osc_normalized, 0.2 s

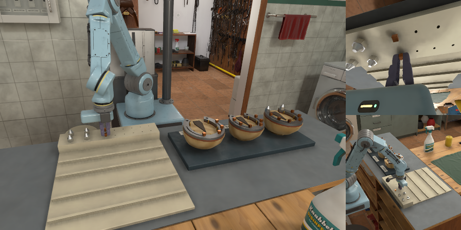R 403 -186 60, 0 0 -100, -1 100 0, 8. Base. Camera 1159 -196 486, -85 30 -44, 31 95 3

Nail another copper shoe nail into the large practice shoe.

[0.004, 0.008, 0.186, 0.000, 0.000, 0.000, 1.00, 0.000, 0.000, 0.000]
